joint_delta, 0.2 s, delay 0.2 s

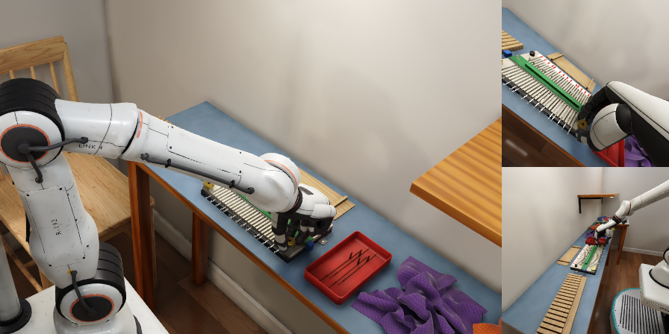R joints 24 -15 134 26 40 -69, 486 -86 55, 0 0 -100, 99 17 0, 18, tips 21 46 176, 34 85 179, 9 85 178, -14 57 85, -31 58 77. Torso joints 339. Base. Camera -182 -648 936, 53 57 -62, 77 -63 8

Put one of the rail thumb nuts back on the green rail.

R434514463330437831485t501508498i499495498m500498499r499502497l500500497 B500500500
